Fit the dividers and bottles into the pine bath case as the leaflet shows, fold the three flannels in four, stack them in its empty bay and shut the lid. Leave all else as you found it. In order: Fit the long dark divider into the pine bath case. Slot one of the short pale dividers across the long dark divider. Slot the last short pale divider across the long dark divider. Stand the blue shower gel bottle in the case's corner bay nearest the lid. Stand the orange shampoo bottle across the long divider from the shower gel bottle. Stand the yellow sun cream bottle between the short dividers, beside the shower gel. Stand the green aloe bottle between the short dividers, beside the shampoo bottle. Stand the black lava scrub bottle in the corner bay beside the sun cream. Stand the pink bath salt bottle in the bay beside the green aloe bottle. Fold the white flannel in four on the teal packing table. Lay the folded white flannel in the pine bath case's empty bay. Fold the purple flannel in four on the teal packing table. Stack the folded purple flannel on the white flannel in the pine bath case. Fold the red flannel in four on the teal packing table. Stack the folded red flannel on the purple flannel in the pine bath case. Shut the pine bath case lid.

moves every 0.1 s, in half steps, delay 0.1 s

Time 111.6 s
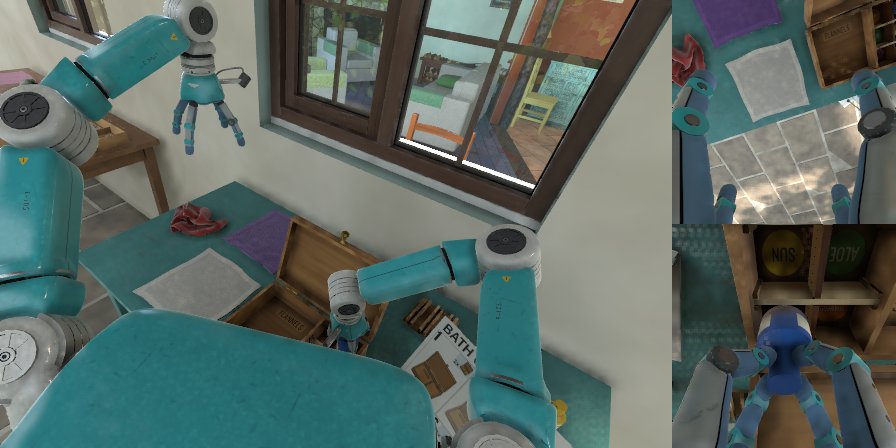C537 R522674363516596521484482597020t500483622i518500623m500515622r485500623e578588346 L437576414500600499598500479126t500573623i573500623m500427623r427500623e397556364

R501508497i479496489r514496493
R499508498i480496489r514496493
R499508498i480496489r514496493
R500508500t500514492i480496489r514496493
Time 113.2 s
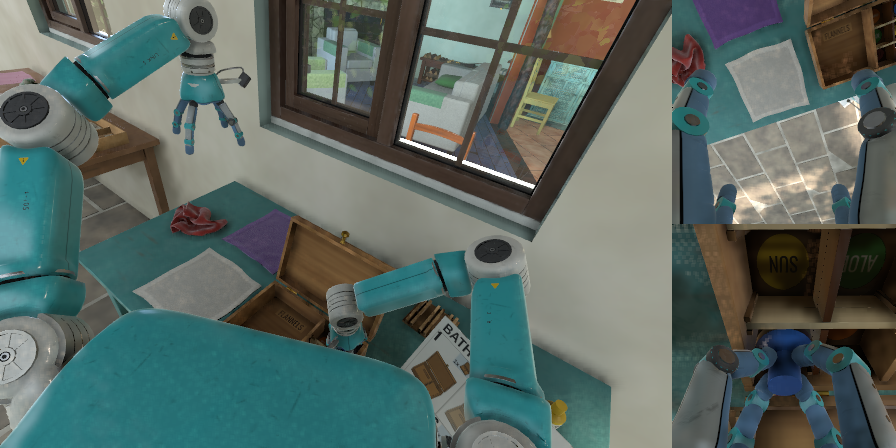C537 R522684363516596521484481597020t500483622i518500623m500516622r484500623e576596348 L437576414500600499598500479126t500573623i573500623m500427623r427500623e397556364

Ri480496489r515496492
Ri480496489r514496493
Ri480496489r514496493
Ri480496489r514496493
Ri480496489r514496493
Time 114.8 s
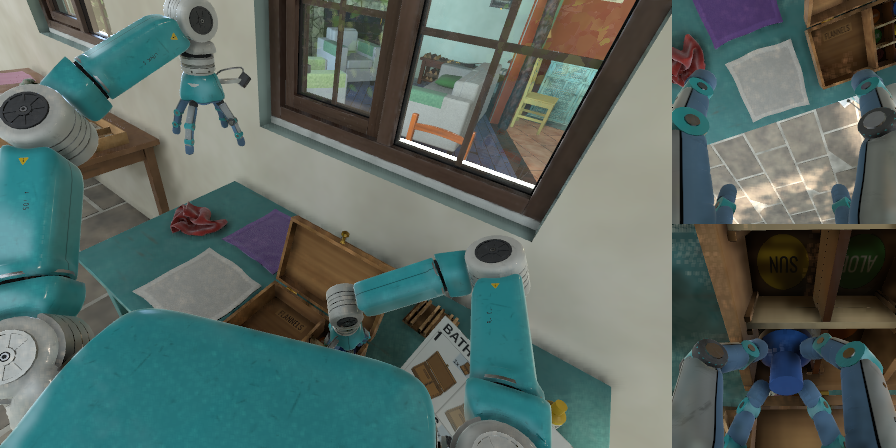C537 R522684363516597521484482597041t500473623i527500623m500527623r473500623e576596348 L437576414500600499598500479126t500573623i573500623m500427623r427500623e397556364

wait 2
R499492498t500494500i505500500m500506500r494500500
R499482496
R499468496i505500500r495500500
R498454494
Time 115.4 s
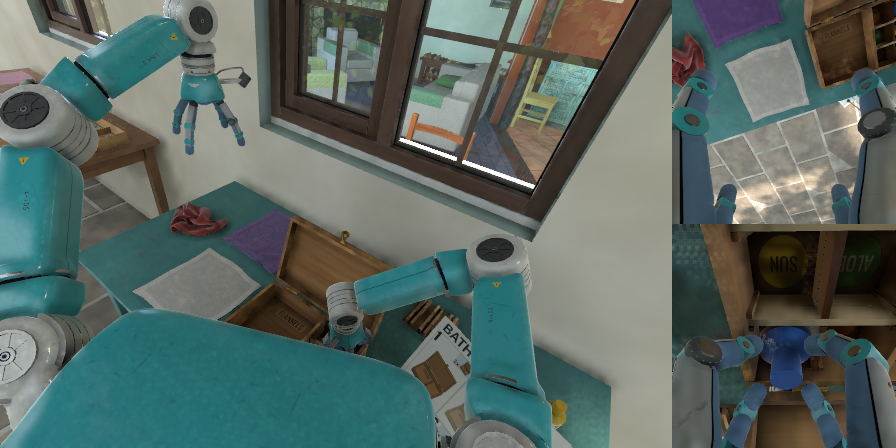C537 R522681363516597521484482597051t500468623i531500623m500532623r468500623e577595348 L437576414500600499598500479126t500573623i573500623m500427623r427500623e397556364

R497436492
R497422492
R499414492
R501408491e514438478
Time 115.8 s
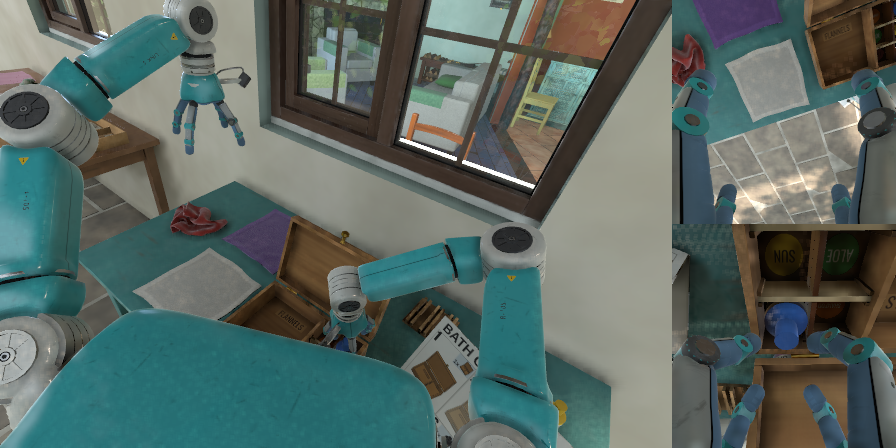C537 R522668362516597521484482597053t500467623i533500623m500533623r467500623e578587346 L437576414500600499598500479126t500573623i573500623m500427623r427500623e397556364

R503406490e512436475
R505406490
R507408491
R508408493
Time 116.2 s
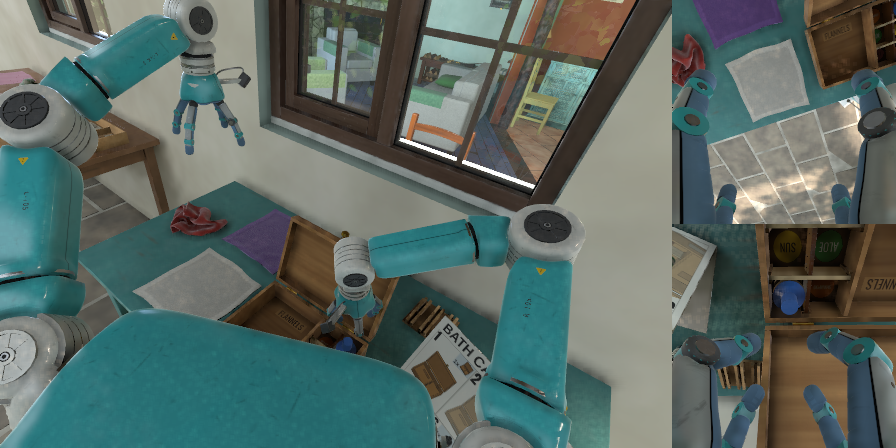C537 R522648360516597521484482597053t500467623i533500623m500533623r467500623e581574340 L437576414500600499598500479126t500573623i573500623m500427623r427500623e397556364

R510410492
R514414491
R525424491500502500500
R540434492
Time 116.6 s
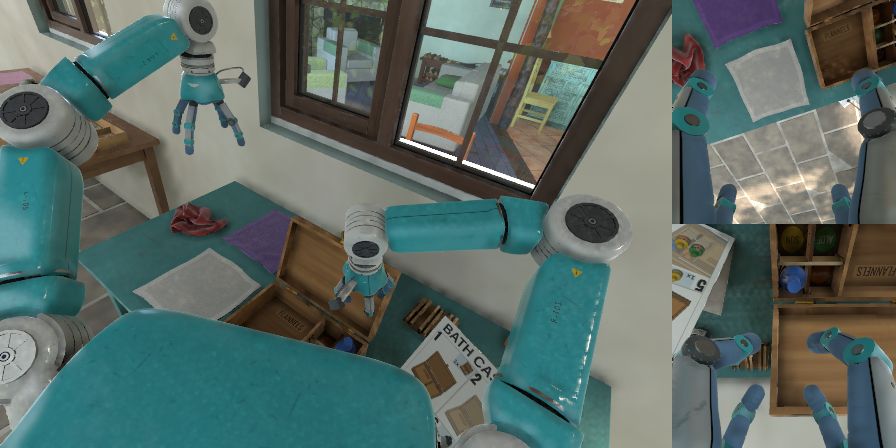C537 R525630359516597521484482597053t500467623i533500623m500533623r467500623e586564333 L437576414500600499598500479126t500573623i573500623m500427623r427500623e397556364

R557450493e548482449
R571464492502502499500
R582474492
R587478493
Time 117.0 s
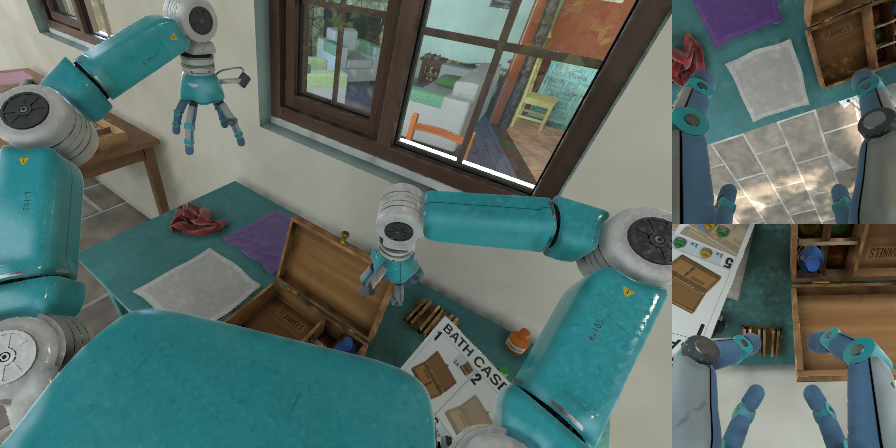C537 R538620358516596521485481597053t500467623i533500623m500533623r467500623e596560323 L437576414500600499598500479126t500573623i573500623m500427623r427500623e397556364

R589480494499502498500
R589480494501504497500
R588480492
R590482492
